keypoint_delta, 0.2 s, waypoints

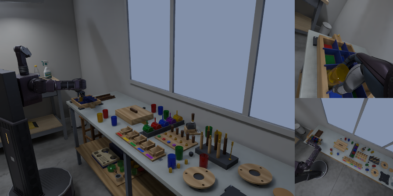R -691 661 2047, -1 100 0, 15 0 99, 58, tips 13 4 105, 20 74 105, 5 75 105, -8 34 53, -18 32 49. Base. Camera 732, -1 31 95, 100 2 0

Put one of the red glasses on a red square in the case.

R501484498500500497501500506t500500500i500500500m500500500r500500502l500500500 B500500500
